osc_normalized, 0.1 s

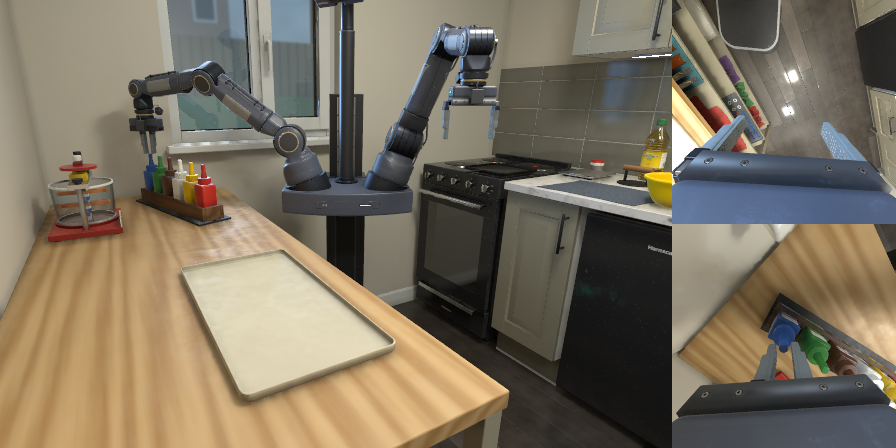R -57 -757 203, 0 0 -100, 12 99 0, 21. L 431 308 304, 0 0 -100, 0 100 0, 110. Base. Camera 1532 -40 395, -96 0 -29, 0 100 0

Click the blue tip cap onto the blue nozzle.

[0.000, 0.000, 0.000, 0.000, 0.000, 0.000, 0.63, 0.000, 0.000, 0.000, 0.000, 0.000, 0.000, -1.00, 0.000, 0.000, 0.000]
